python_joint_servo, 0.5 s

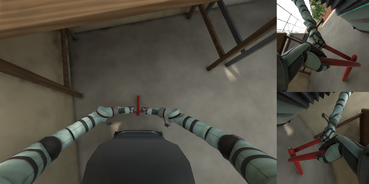R joints 35 28 -57 62 -37 28 16, 381 -53 232, 28 35 -89, 4 93 38, 16, tips 13 25 104, 18 51 105, 3 55 105. L joints 33 26 -50 61 -55 31 26, 388 56 229, 27 -33 -90, -3 94 -35, 17, tips 13 -23 104, 18 -53 106, 4 -52 106. Torso joints 6. Base. Head 0 46. Camera 324 0 1015, 23 0 -97, 0 -100 0
right.servo_j([0.606, 0.486, -0.989, 1.083, -0.646, 0.482, 0.280])
right.gripper.move(0.016)
right.move_thumb(0.013, 0.025, 0.104)
right.move_index(0.018, 0.051, 0.105)
right.move_middle(0.003, 0.055, 0.105)
left.servo_j([0.578, 0.445, -0.866, 1.062, -0.951, 0.535, 0.459])
left.gripper.move(0.017)
left.move_thumb(0.013, -0.023, 0.104)
left.move_index(0.018, -0.053, 0.106)
left.move_middle(0.004, -0.052, 0.106)
torso.move(0.006)
base.move(0.000, 0.000, 0.000)
head.move(0.001, 0.799)

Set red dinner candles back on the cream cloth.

right.servo_j([0.638, 0.547, -1.016, 1.161, -0.620, 0.454, 0.386])
right.gripper.move(0.000)
right.move_thumb(0.014, 0.036, 0.101)
right.move_index(0.017, 0.046, 0.103)
right.move_middle(0.004, 0.046, 0.101)
left.servo_j([0.613, 0.504, -0.898, 1.133, -0.939, 0.517, 0.584])
left.gripper.move(0.002)
left.move_thumb(0.016, -0.037, 0.101)
left.move_index(0.017, -0.042, 0.102)
left.move_middle(0.004, -0.047, 0.103)
